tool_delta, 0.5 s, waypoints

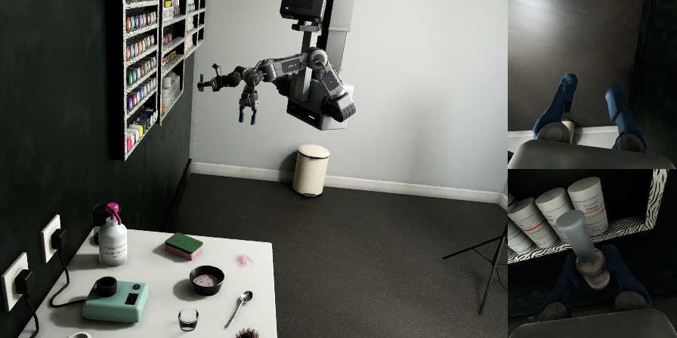R -235 500 2286, -96 27 2, 2 0 100, 23. L 26 505 1732, 0 100 0, -93 0 36, 36. Base. Camera 718, 4 39 92, 99 -11 0

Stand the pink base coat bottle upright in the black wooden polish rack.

R500499500500500500477 L501500500 B488473500
